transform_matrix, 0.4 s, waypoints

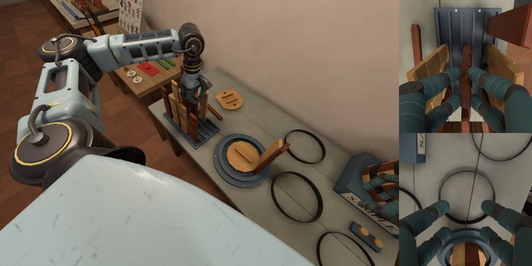R 370 -339 242, 0 0 -100, -99 13 0, 35, tips 19 -26 131, 19 26 131, -19 26 131, -19 -26 131. L 453 274 215, 0 0 -100, -96 29 0, 5, tips 19 9 130, 19 -12 131, -19 -11 131, -19 11 131. Base. Head 32 59. Camera 111 35 627, 43 27 -86, 52 -85 0
right matrix: -0.134 -0.991 -0.003 0.370 -0.991 0.134 0.002 -0.339 -0.002 0.003 -1.000 0.242; gripper: 0.035; thumb: 0.019 -0.026 0.131; index: 0.019 0.026 0.131; middle: -0.019 0.026 0.131; ring: -0.019 -0.026 0.131
left matrix: -0.293 -0.956 0.000 0.453 -0.956 0.293 0.003 0.274 -0.003 0.001 -1.000 0.215; gripper: 0.005; thumb: 0.019 0.009 0.130; index: 0.019 -0.012 0.131; middle: -0.019 -0.011 0.131; ring: -0.019 0.011 0.131
base: 0.000 0.000 0.000
head: 0.551 1.035

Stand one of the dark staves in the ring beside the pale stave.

right matrix: -0.141 -0.990 -0.007 0.369 -0.990 0.141 0.001 -0.339 0.000 0.008 -1.000 0.242; gripper: 0.036
left matrix: 0.024 -1.000 -0.001 0.441 -1.000 -0.024 0.003 0.243 -0.003 0.001 -1.000 0.268; gripper: 0.000; thumb: 0.019 -0.003 0.124; index: 0.019 0.007 0.121; middle: -0.019 0.008 0.121; ring: -0.019 -0.007 0.122
